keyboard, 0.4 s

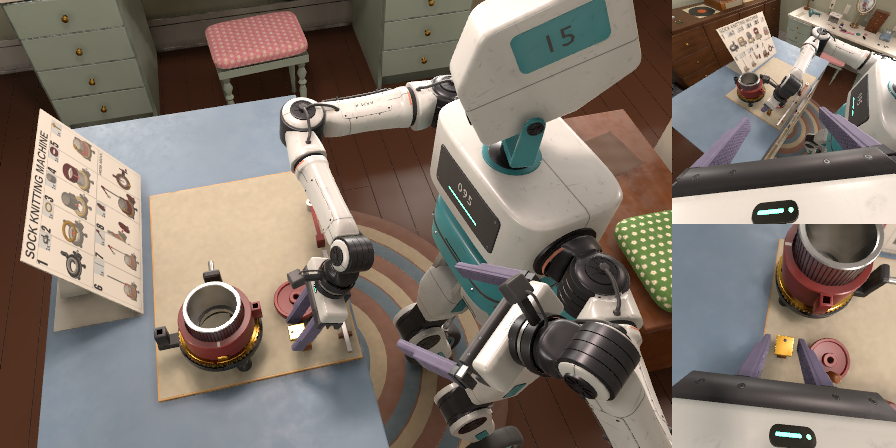R -97 1077 556, -43 90 -10, -22 0 97, 50. L 129 730 410, -48 64 60, 63 -22 75, 128. Base. Camera 1161, -1 79 61, 100 2 0

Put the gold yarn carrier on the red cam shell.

R> x40
